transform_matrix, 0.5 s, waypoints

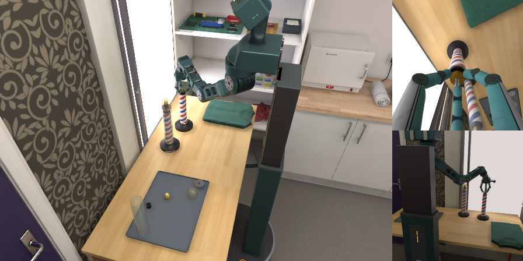R 499 -423 307, 0 -1 -100, -59 81 -1, 28, tips 0 -23 153, 19 11 152, -19 11 153. Base. Camera -56 1059 1271, 23 -73 -64, -96 -29 -1
matrix: -0.810 -0.586 0.002 0.499 -0.586 0.810 -0.009 -0.423 0.004 -0.008 -1.000 0.307; gripper: 0.028; thumb: 0.000 -0.023 0.153; index: 0.019 0.011 0.152; middle: -0.019 0.011 0.153
base: 0.000 0.000 0.000

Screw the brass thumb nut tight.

matrix: -0.986 -0.169 0.000 0.499 -0.169 0.986 0.003 -0.422 0.000 0.003 -1.000 0.306; gripper: 0.009; thumb: 0.000 -0.011 0.147; index: 0.004 0.002 0.145; middle: -0.004 0.003 0.145
